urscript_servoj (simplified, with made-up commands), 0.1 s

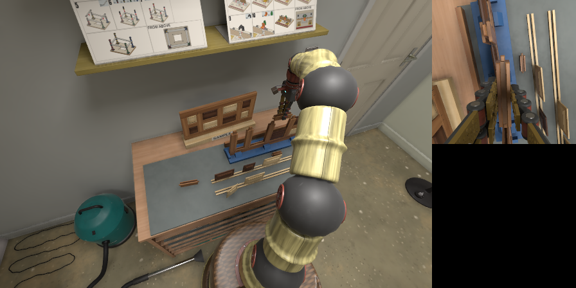R joints 36 21 31 63 -3 64 64, 573 -416 289, -2 -5 -100, -99 15 1, 17. Torso joints 260. Camera 48 159 945, 57 -22 -79, -36 -93 0
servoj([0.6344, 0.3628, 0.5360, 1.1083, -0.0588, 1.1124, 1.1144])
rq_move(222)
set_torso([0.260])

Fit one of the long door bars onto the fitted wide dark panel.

servoj([0.6518, 0.4389, 0.5111, 1.0413, -0.0623, 1.1135, 1.0198])
rq_move(237)
